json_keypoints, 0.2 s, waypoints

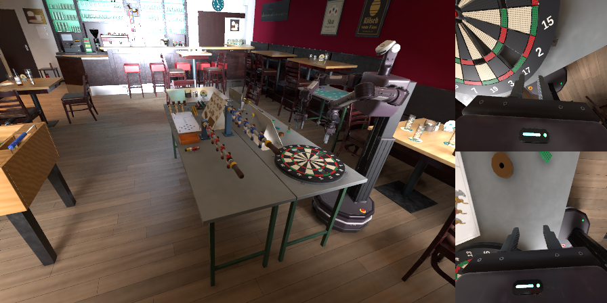R 513 -154 121, 0 0 -100, -88 -48 0, 50. L 374 92 122, 0 0 -100, -27 -96 0, 27. Base. Camera 1133 1580 852, 0 -87 -50, -100 -1 2
{"right": {"points": [513.0, -154.7, 240.8, 543.9, -137.2, 120.9, 482.5, -171.2, 120.7]}, "left": {"points": [374.2, 91.8, 241.8, 368.0, 69.7, 121.7, 380.3, 114.7, 121.8]}, "base": [0.0, 0.0, 0.000]}

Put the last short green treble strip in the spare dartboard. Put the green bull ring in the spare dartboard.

{"right": {"points": [512.5, -153.8, 241.3, 543.6, -136.4, 121.4, 482.2, -170.4, 121.2]}, "left": {"points": [373.8, 92.5, 241.8, 367.5, 70.3, 121.8, 379.9, 115.3, 121.9]}, "base": [25.8, -46.7, -0.019]}
